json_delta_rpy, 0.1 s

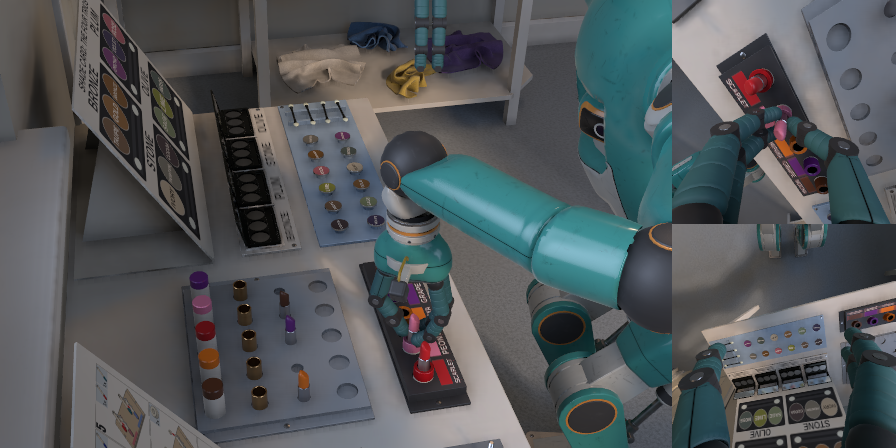R 385 -49 256, 0 0 -100, 0 100 0, 126, tips 0 -75 146, 12 74 147, -12 74 147. L 418 316 44, -4 2 -100, 94 -33 -4, 3, tips 0 11 145, 12 -11 147, -12 -7 146. Camera 518 1133 816, -1 -80 -60, -100 1 0

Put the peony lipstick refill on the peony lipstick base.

{"left": {"grip": 0.00, "thumb": {"thumb_x": 0.0, "thumb_y": 1.5, "thumb_z": 0.5}, "index": {"index_x": 0.0, "index_y": -1.3, "index_z": 0.4}}}
